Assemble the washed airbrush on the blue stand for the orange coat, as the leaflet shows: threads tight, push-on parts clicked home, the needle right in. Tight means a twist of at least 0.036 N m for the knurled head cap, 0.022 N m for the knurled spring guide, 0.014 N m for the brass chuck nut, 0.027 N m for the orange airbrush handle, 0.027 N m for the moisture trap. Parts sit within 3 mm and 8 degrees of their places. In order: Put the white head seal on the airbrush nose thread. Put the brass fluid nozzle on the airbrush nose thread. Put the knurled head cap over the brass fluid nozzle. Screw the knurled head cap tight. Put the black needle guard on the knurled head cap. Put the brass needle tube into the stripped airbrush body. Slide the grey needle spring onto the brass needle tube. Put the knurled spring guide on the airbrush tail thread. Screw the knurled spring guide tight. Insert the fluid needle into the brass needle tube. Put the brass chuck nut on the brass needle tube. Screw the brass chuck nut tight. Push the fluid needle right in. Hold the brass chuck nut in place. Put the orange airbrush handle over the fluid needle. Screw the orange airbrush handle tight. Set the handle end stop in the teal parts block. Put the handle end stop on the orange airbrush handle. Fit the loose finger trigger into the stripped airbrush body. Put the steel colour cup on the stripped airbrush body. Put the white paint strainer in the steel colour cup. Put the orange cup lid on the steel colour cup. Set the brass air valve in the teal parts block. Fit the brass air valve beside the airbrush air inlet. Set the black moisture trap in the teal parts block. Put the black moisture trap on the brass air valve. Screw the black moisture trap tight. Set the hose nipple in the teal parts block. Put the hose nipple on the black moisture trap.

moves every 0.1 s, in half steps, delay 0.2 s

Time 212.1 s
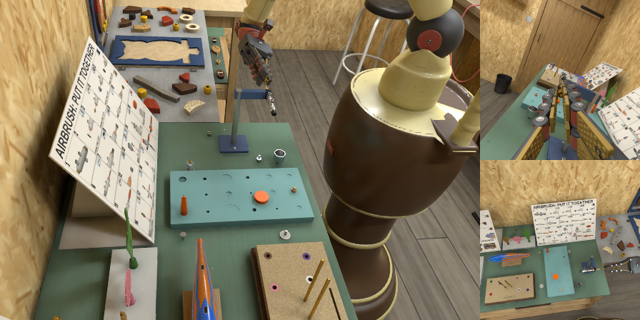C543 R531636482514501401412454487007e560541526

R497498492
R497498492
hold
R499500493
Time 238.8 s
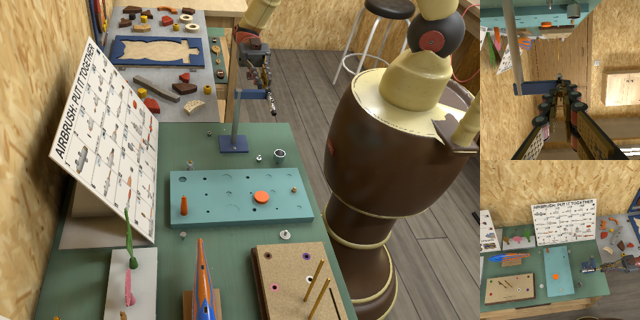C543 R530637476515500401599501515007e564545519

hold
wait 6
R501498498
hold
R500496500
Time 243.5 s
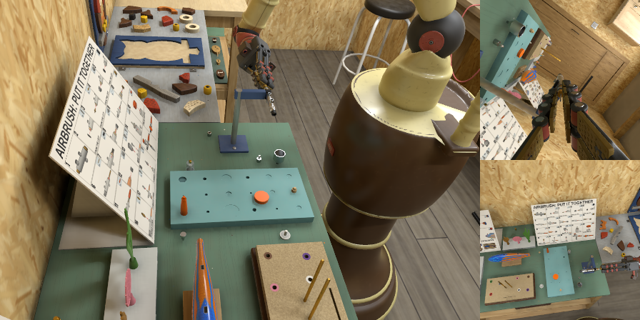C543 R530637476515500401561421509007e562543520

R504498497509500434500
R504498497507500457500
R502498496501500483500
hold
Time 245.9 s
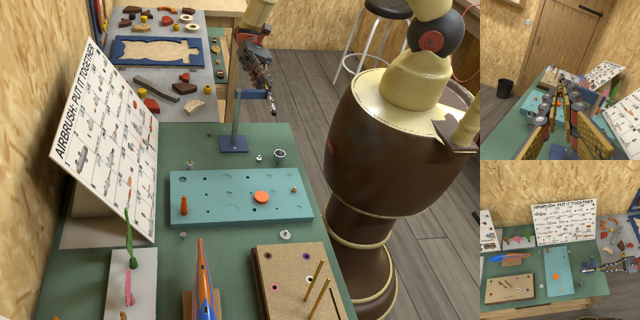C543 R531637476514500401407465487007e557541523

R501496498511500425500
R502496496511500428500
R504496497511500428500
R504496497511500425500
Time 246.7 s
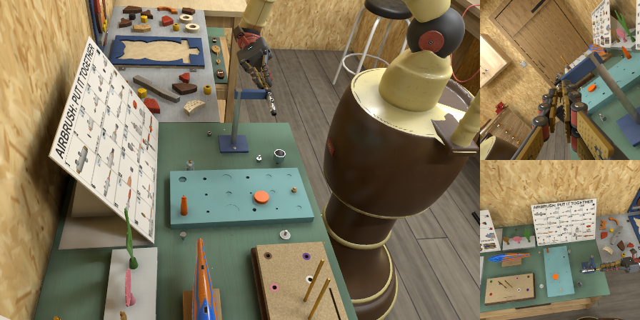C543 R531637476514500401424564489007e556540524

R501498498510500427500
R501498498511500425500
R501496498511500425500
R501496498512500426500
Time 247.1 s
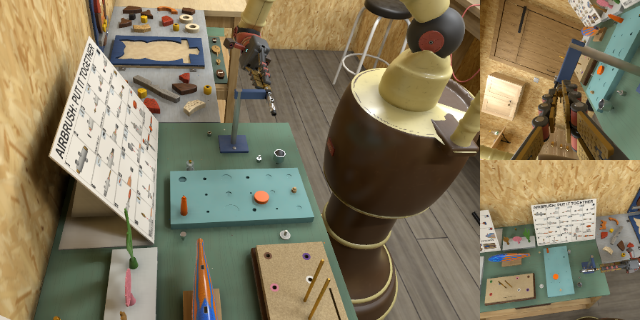C543 R531637476514500401466594495007e555539524

R502496496511500428500
R502498496510500427500
R501498498511500425500
R501498498511500430500
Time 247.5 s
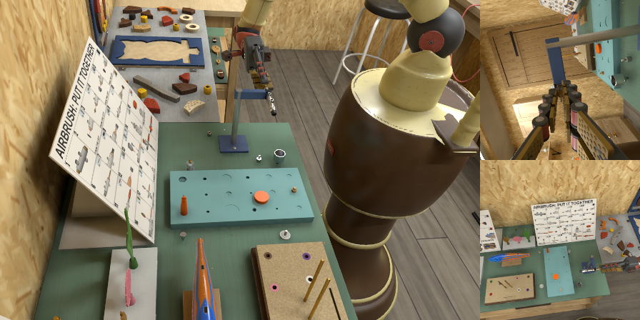C543 R530636476514500401517599503007e554539525

R503496499508500455500
hold
hold
hold
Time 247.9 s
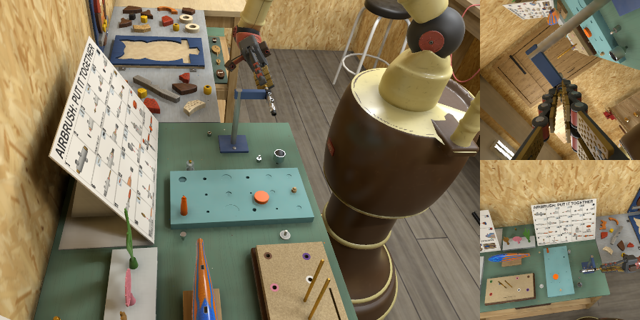C543 R530636476514500401554584508007e553539525

hold
hold
R504498497501500483500
R502498496504500467500
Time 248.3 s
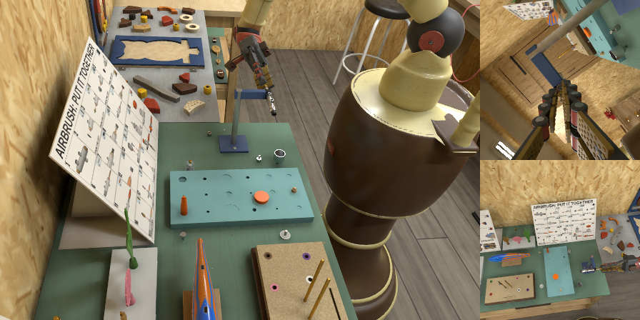C543 R530636476514500401554584508007e554539525

R502498496506500459500
R501496498507500461500
R503496499503500475500
hold
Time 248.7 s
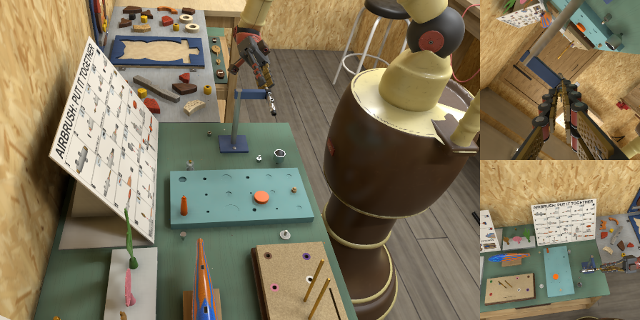C543 R530636476514500401571570510007e553539525

hold
hold
R501498498500500500515
R502498496500500500510
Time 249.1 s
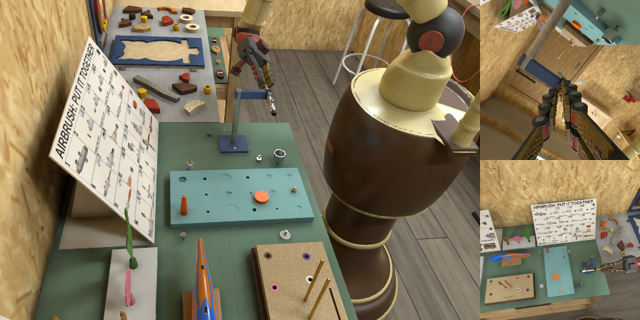C543 R530636476514500401576564511007e553539525

hold
hold
R503496499
R503496499
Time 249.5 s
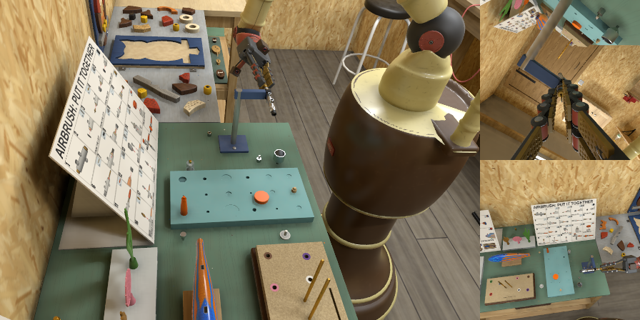C543 R530637476514500401576564511012e553539525

hold
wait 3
R505498498500500500490
hold
hold
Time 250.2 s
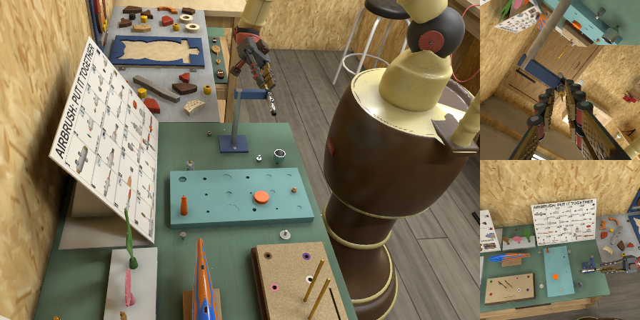C543 R530636476514500401576564511017e553539525

hold
hold
R501496498502500501497
hold
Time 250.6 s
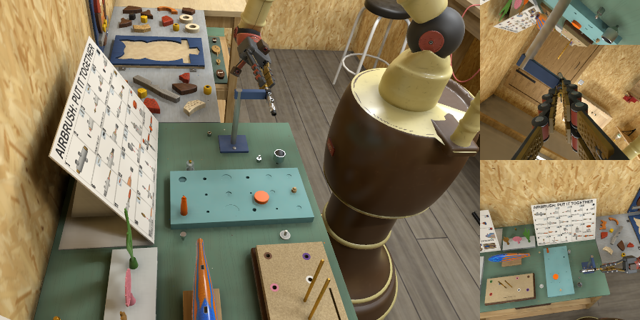C543 R531637476514500401576564511008e553539525

hold
hold
hold
hold
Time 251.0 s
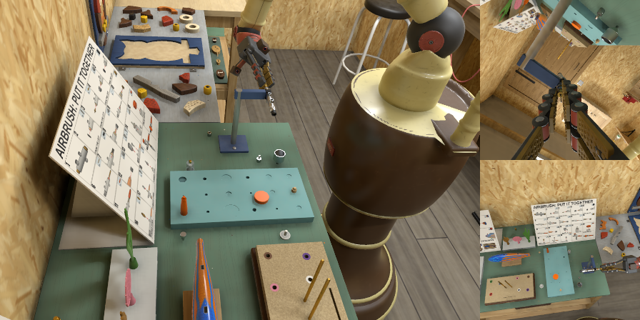C543 R530636476514500401576564511007e553538525

R503498499
R502498501
hold
R503496504
R503496504500500500500
hold
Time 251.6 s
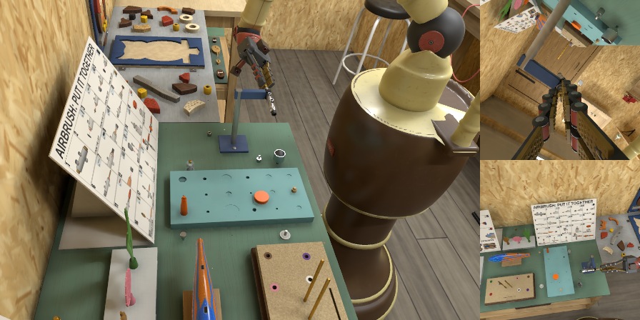C543 R530637476514500401576564511007e553539525

hold
hold
hold
hold
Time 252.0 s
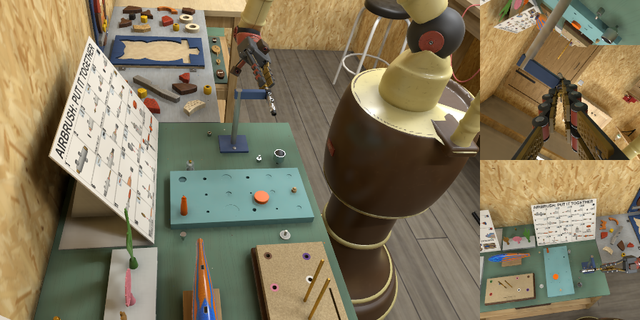C543 R531637476514500401576564511007e553539526

R502498501
hold
R503496499
R504496497
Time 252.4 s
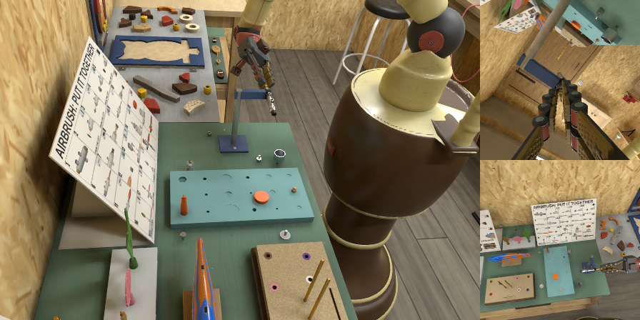C543 R531637476514500401576564511007e553539526

hold
hold
R503496495
hold
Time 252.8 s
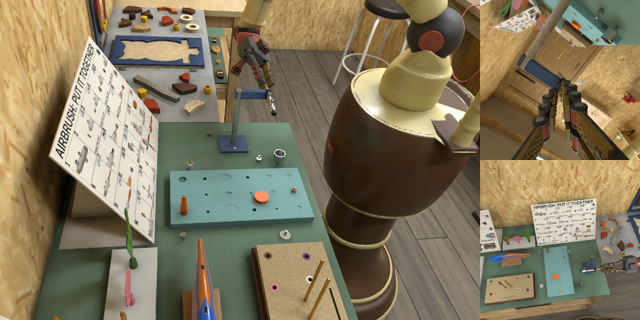C543 R531637476514500401576564511007e553538525

hold
R503498493
hold
R504496491
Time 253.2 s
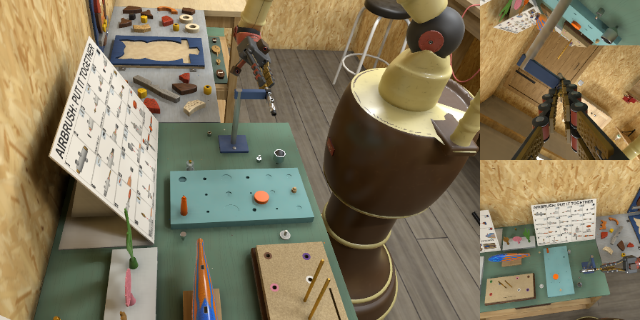C543 R530636476514500401576564511007e553538525

hold
hold
R503498488
hold
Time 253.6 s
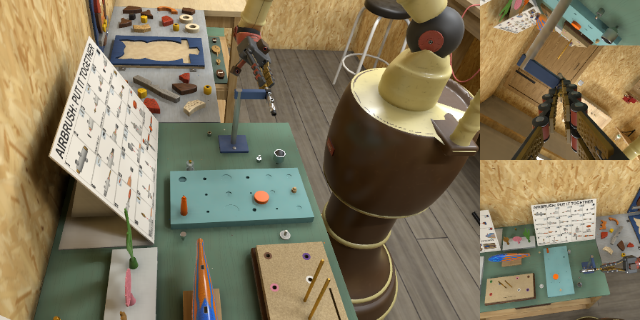C543 R530636476514500401576564511007e553538525

R504496497
hold
hold
hold
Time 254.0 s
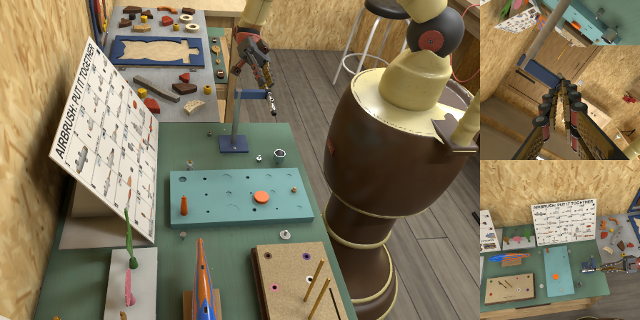C543 R530636476514500401576564511007e553538525

hold
hold
R502498496500500500510
hold
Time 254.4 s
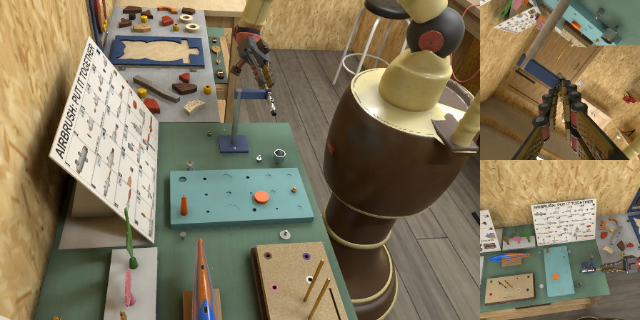C543 R530636476514500401576564511007e553538525

hold
hold
hold
hold
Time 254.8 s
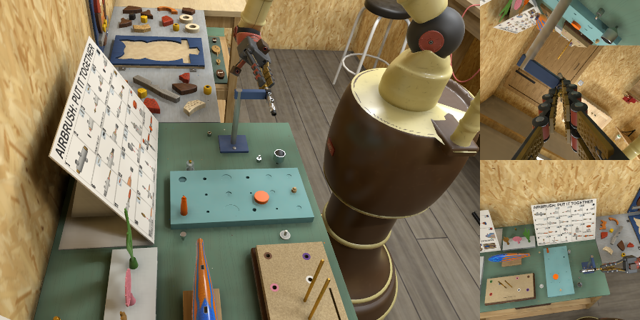C543 R530637476514500401576564511007e553538525

hold
R504496497
hold
hold
R503498499498500508500
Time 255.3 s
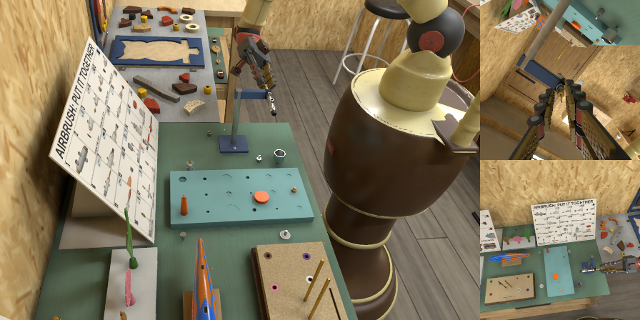C543 R531637476514500401576564511017e553538525

R502496501492500545500
R503496504489500585500
R503496504487500609500
R505498504484500614500
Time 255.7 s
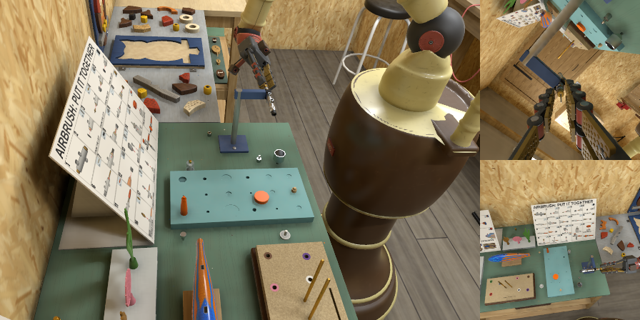C543 R530636476514499401562578508017e553539525

R503498504484498614500
R503498504484500614500
R503496504484500614500
R503498504484500614500
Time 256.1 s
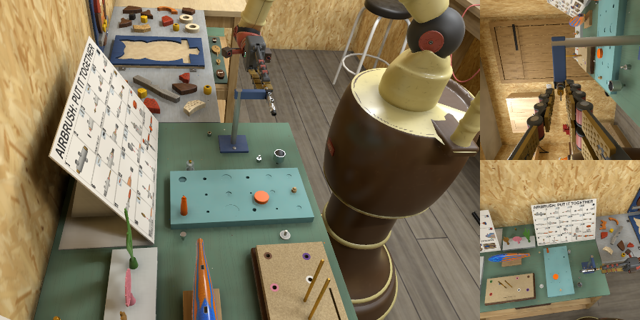C543 R531637477515500401488599498017e554539525

R502498505484500614500
R503498504484500614500
R501498503484500614500
R501498503484500614500
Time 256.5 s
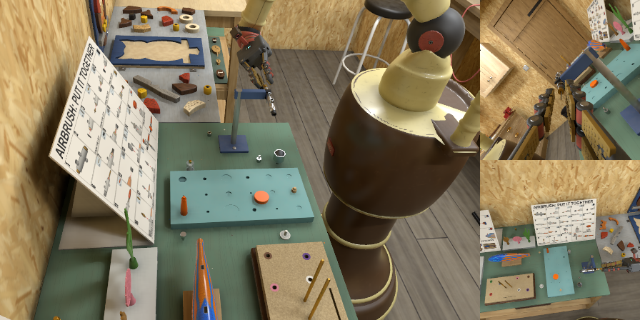C543 R531637478514500401421560488017e556540525

R501500503483500616500
R502500501484500614500
R501500498484500614500
R499498497484500614500
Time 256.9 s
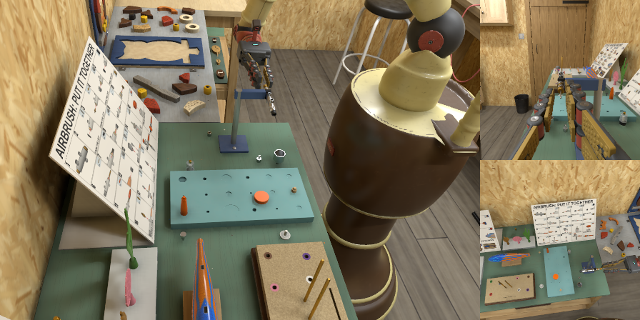C543 R531637479514500401402483486017e557541525

R499498497484500614500
R498498499484500614500
R498496499484500614500
R497494496484500614500
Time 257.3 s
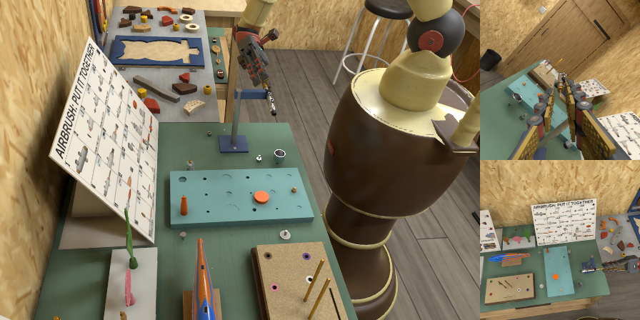C543 R530637479514499401444417492017e558542525

R497492496486500615500
R501492498484500614493
R503490499484500614500
R504492497484500614500
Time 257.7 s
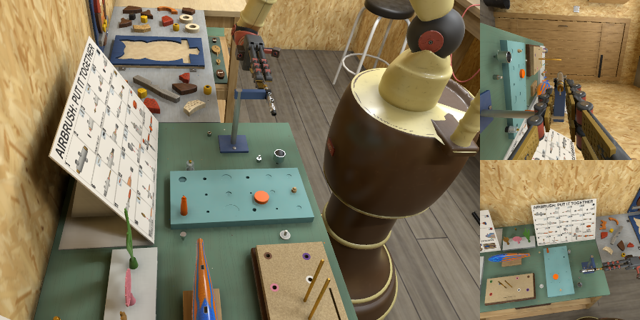C543 R529637479515500401521402503017e560543523

R504492497484500614500
R507494499485500608500
R504494500491500571500
hold
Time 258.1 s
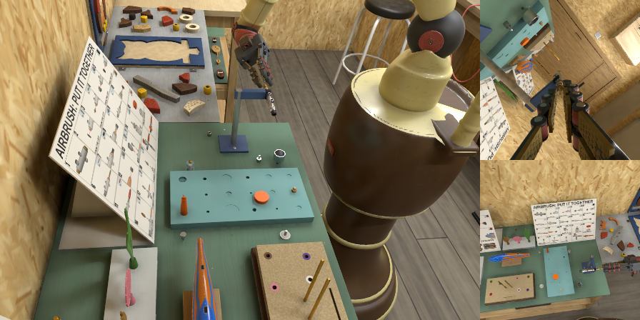C543 R529636479515500401584447513010e562544522

R504496497500500504500
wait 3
R503498499500500500490
hold
hold
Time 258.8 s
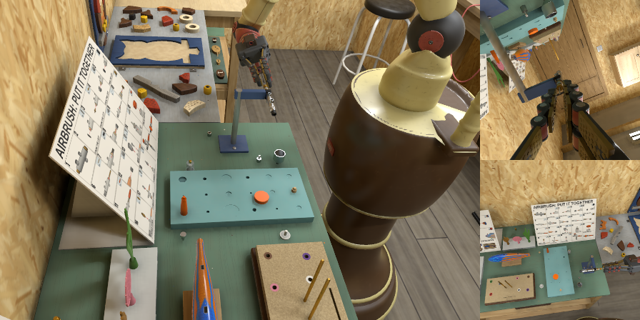C543 R530635479515500401593467514010e563543521

hold
hold
hold
hold
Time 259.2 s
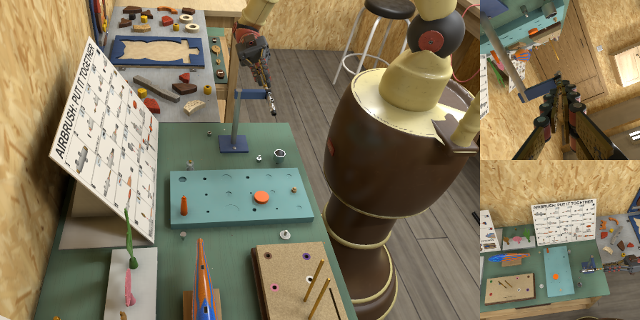C543 R530635479515500401593467514001e563544521

hold
hold
hold
R504496497
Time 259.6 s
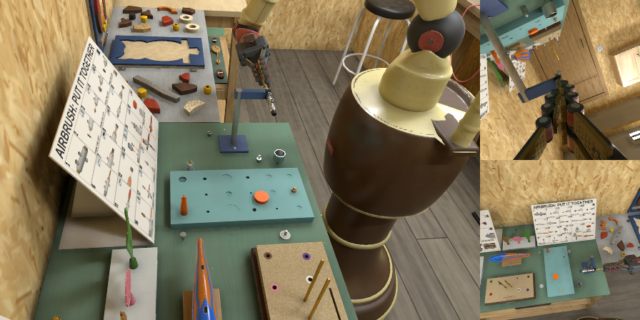C543 R530635479515500401593467514000e563544521

hold
R504496495
hold
R503496495
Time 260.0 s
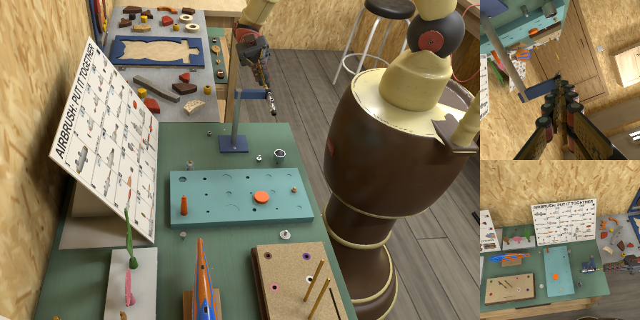C543 R530635479514500401593467513000e563543521

hold
R503498495
hold
R503496499500500500500
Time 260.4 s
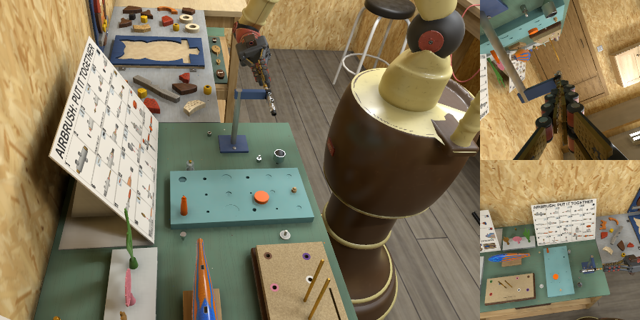C543 R530635479514500401593467514000e563543521

R504496497
hold
hold
hold
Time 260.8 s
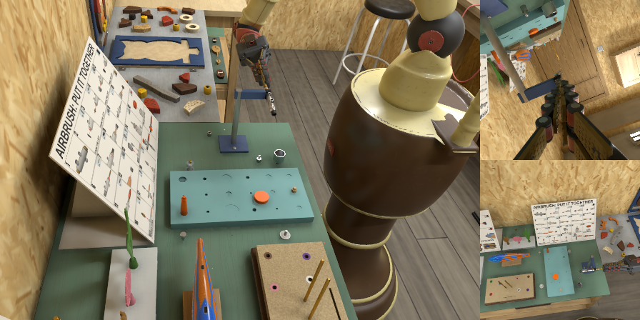C543 R530635479514501401593467513000e564543521

hold
R504498497500500500514
R504498497500500500512
hold
hold
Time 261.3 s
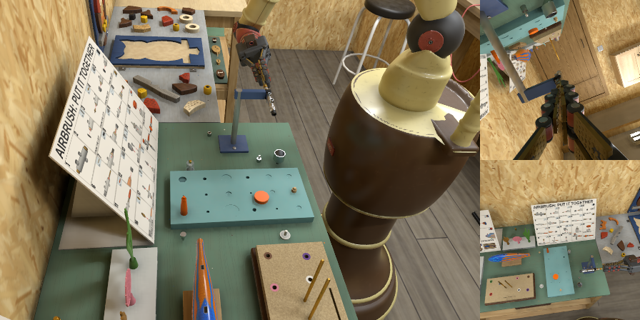C543 R530635479514500401593467513000e564543521

hold
hold
hold
hold
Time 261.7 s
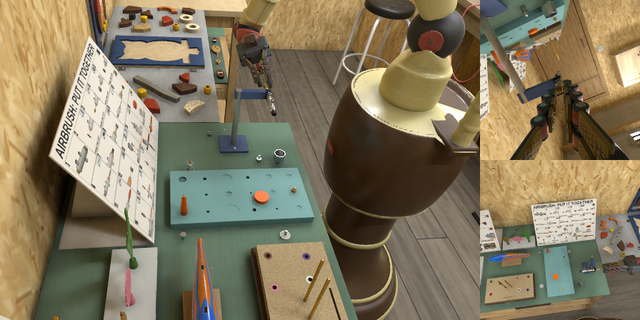C543 R530635478514500401593466513014e564543521

hold
R502500496
R503504495
R502504490
R504504486
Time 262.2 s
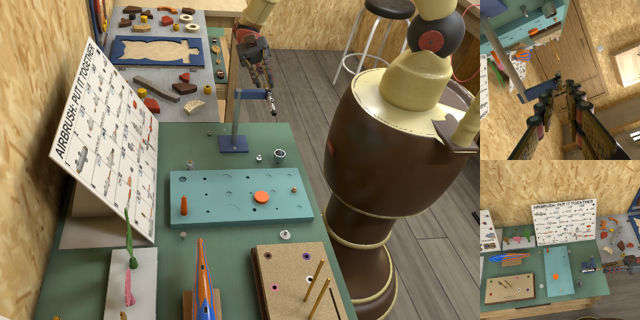C543 R530636478514500401593466513018e563543521

R504500486
R505498489
R503496493
hold
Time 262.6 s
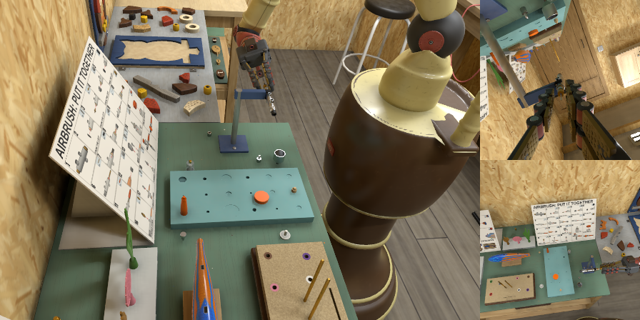C543 R530637476514500401593467513018e563544520

hold
R501498498500500500489
hold
hold
R504496497
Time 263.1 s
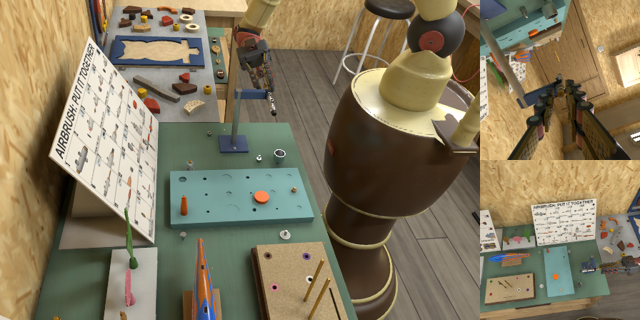C543 R530637476514500401593466513018e563544520

hold
R503498499500500500497
hold
hold
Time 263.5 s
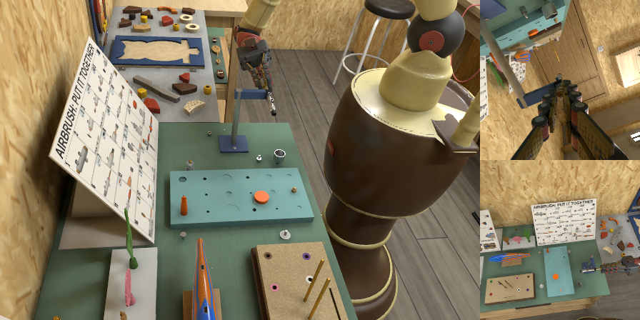C543 R530637476514500401593466513008e563544520

hold
hold
R501498498503500479500
R502498496505500456500
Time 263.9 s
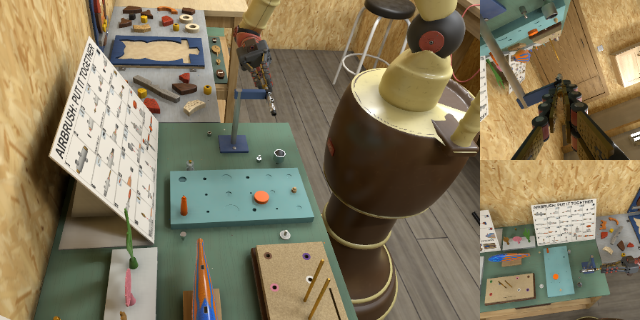C543 R530637476514500401593466513007e563544520

R504498497510500436500
R504498497511500428500
R504498497511500425500
R504496497498500514500
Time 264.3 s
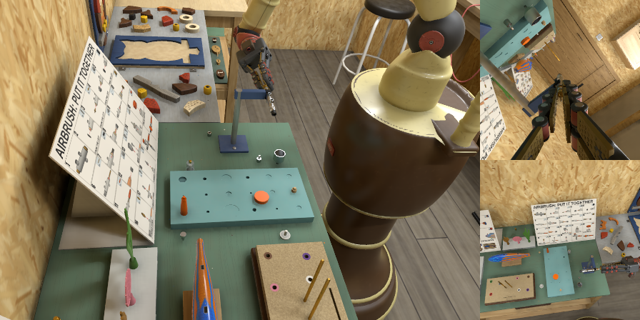C543 R530637476514500401578438511007e562544520

hold
hold
hold
hold
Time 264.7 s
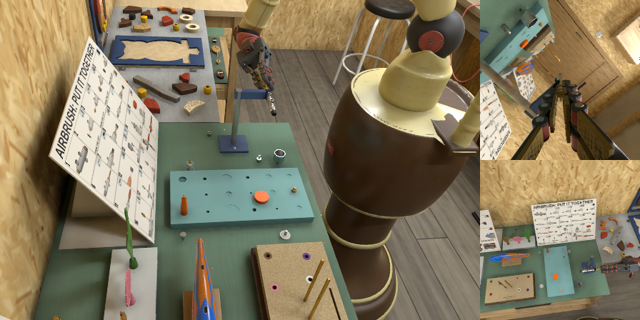C543 R531637476514500401577438511007e562543520

R503498499504500473500
R501498498508500446500
R504498497510500432500
R504498497509500434500
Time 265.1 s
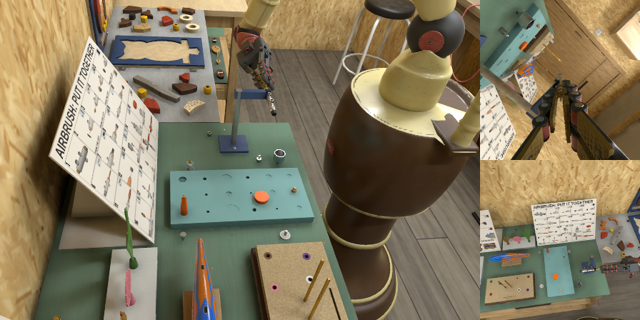C543 R531637476514500401570429510007e562543521

R504498497505500456500
hold
hold
hold
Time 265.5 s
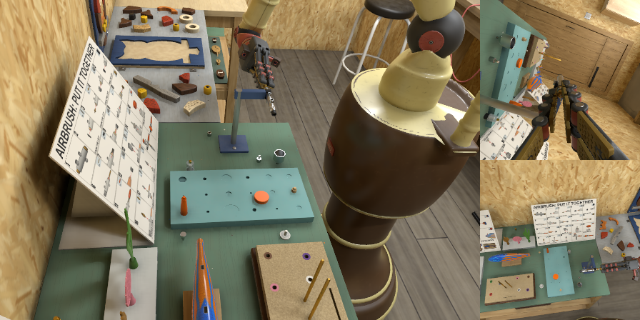C543 R531637476514500401540408506007e560543521

hold
R501498498502500501511
hold
hold
hold
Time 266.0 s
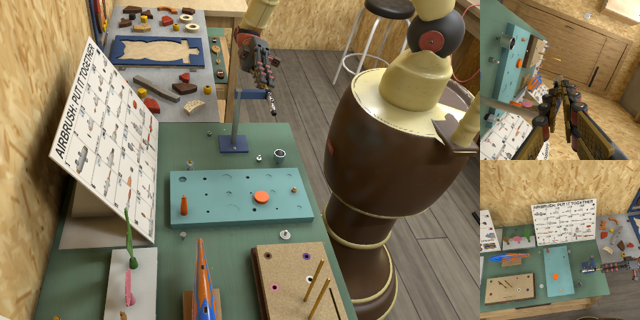C543 R531637476514500401539408506007e560543521

hold
hold
hold
hold
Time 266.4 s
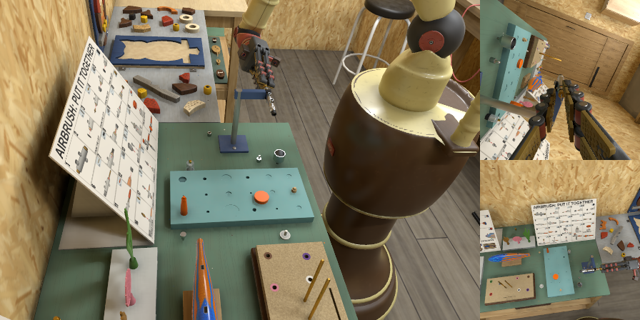C543 R531637476514500401539408505017e560543521

R499496517
R496494536500500500507
R492492549503500499500
R485486546509500500500
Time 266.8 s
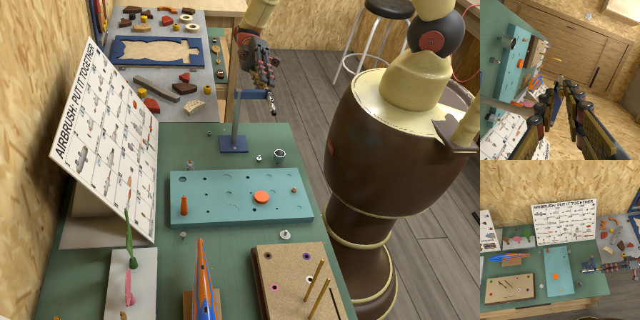C543 R530637477514500401539408505018e561543522

R465468523522500501500
R447448495534500503500
R437440464544500505500
R435446445550500506500
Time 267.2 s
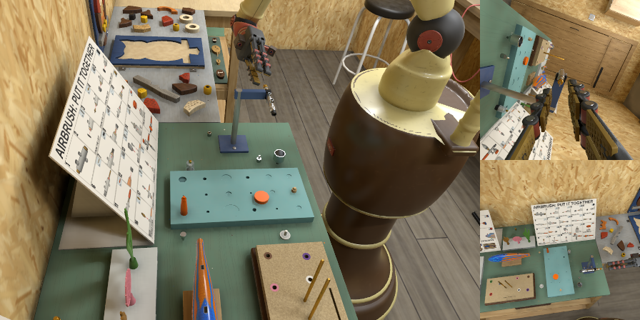C543 R526635486514507401539408499025e563540524

R439464427553502505500
R445480415553504505500
R454498404550504506500
R459508399546502506500
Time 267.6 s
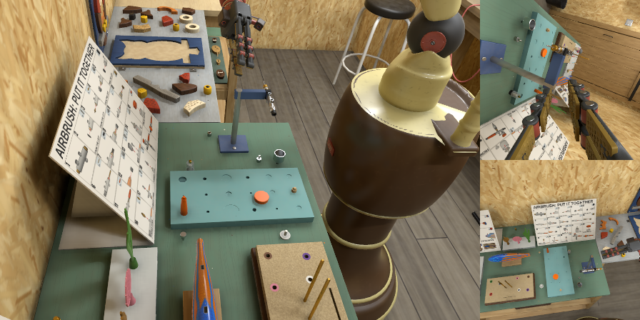C543 R513625476513539409542415469025e570521509

R465518395542502504500
R467524396540504505500
R471528396538504504500
R473530397535502505500
